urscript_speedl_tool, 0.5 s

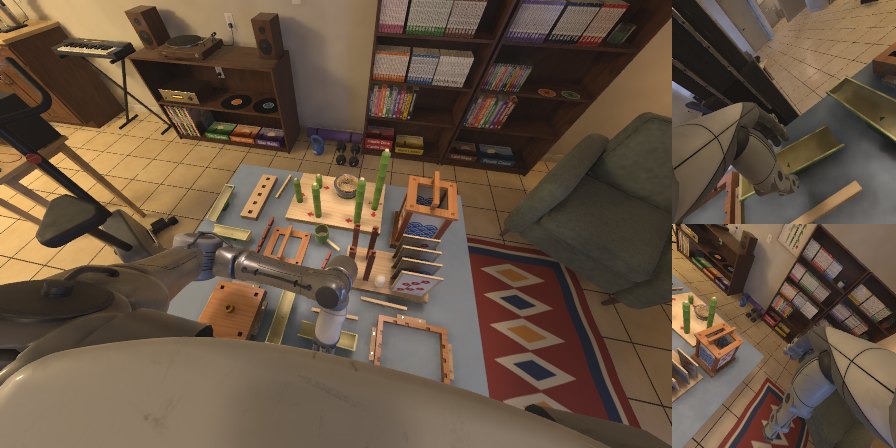R 515 181 246, 0 100 0, 3 0 100, 104, tips 9 -10 133, 25 112 135, 6 113 135, -11 113 131. L -33 721 110, 0 100 -1, 25 1 97, 55, tips 13 -16 134, 25 -87 136, 6 -87 135, -11 -87 131. Base. Head 12 55. Camera 771, 0 82 57, 100 0 0

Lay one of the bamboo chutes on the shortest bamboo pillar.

speedl(in_tool([0.000, 0.000, 0.000, 0.00, 0.00, 0.00]), a=5) # right
rq_move(0) # right
set_thumb([0.000, 0.000, 0.000]) # right
set_index([0.000, 0.000, 0.000]) # right
set_middle([0.000, 0.000, 0.000]) # right
set_ring([0.000, 0.000, 0.000]) # right
speedl(in_tool([0.000, 0.000, 0.015, 0.00, 0.00, 0.00]), a=5) # left
rq_move(158) # left
set_thumb([0.001, -0.008, 0.000]) # left
set_index([0.000, 0.017, 0.000]) # left
set_middle([0.000, 0.015, 0.000]) # left
set_ring([0.000, 0.015, 0.000]) # left
set_base([0.000, 0.000, 0.000])
set_head([0.00, 0.00])
